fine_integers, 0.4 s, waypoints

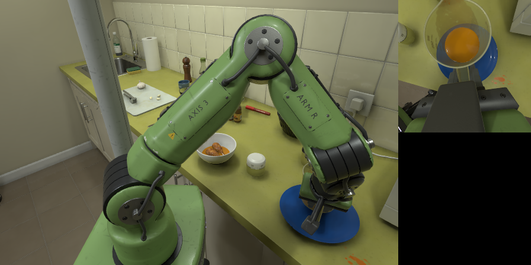R 418 135 89, 18 46 -87, 93 -37 -1, 23. Camera 196 -312 574, -12 84 -53, 99 10 -6
41750,13527,8900,-23071,-15524,-6009,2302

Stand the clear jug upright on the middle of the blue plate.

42003,13207,8583,-23138,-15403,-6119,66
